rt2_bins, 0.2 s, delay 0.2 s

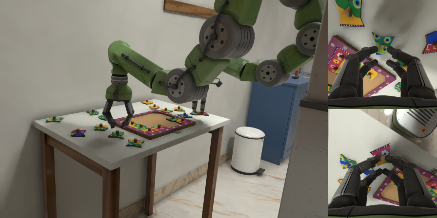R 429 -208 59, 0 0 -100, -48 88 0, 8, tips 18 -11 147, 18 13 147, -18 6 147, -18 -7 147. L 520 180 42, 0 0 -100, 75 66 0, 19, tips 18 18 147, 18 -18 147, -18 -18 146, -18 18 147. Base. Camera -220 803 363, 62 -74 -26, -75 -66 7

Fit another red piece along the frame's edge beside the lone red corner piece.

0 137 167 126 129 128 69 255 128 128 128 128 128 128 128 128 128 128 128 128 128 128 128 128 128 128 216 128 128 128 128 128 128 128 128 128 128 128 128 128 128 128
